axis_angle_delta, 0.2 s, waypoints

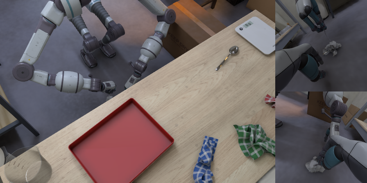R 504 -171 182, -16 -7 -98, 19 98 -10, 0, tips 20 48 152, 29 61 154, 5 61 154. L 557 -3 98, 0 0 -100, -35 94 0, 26, tips 22 -35 153, 29 -81 154, 6 -81 154. Base. Camera 1401 -523 1790, -41 29 -87, 58 82 0

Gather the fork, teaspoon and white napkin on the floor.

right position: 1.1 0.5 -0.1; rotation: -0.44 0.90 0.00 3.6; thumb: 0.2 0.9 -0.3; index: 0.0 -0.6 -0.2; middle: 0.1 -0.3 -0.1
left gripper: 2.6; thumb: 0.0 0.0 0.0; index: 0.0 0.0 0.0; middle: 0.0 0.0 0.0
base: 0.0 0.0 0.0
